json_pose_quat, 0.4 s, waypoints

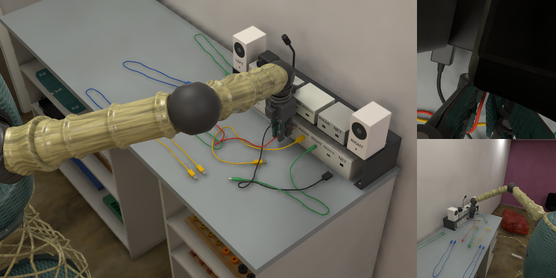R 831 -449 903, 10 0 -100, -6 -100 0, 11. Base. Camera -215 -1402 2202, 45 57 -68, 76 -65 -4
{"arm": {"position": [0.831, -0.449, 0.903], "rotation": [0.000, -0.998, 0.030, -0.048], "gripper": 0.011}, "base": [0.000, 0.000, 0.000]}

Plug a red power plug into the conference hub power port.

{"arm": {"position": [0.833, -0.450, 0.906], "rotation": [0.001, -0.998, 0.028, -0.057], "gripper": 0.046}}
